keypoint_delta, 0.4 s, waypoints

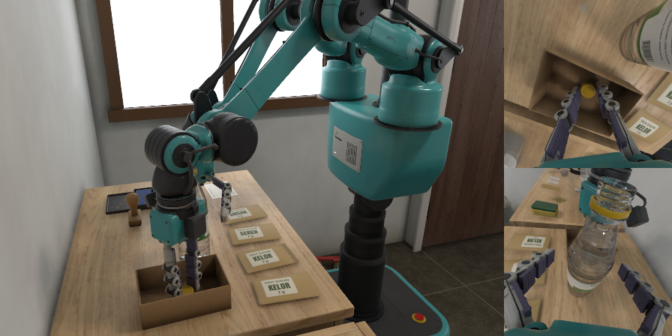R -123 376 679, 3 50 -87, -100 0 -3, 116. L -124 448 571, 0 100 0, 55 0 83, 30. Camera 475, 0 36 93, 100 1 0

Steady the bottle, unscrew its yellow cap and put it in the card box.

R500500500500500500500500500 L500500500510500513491500487
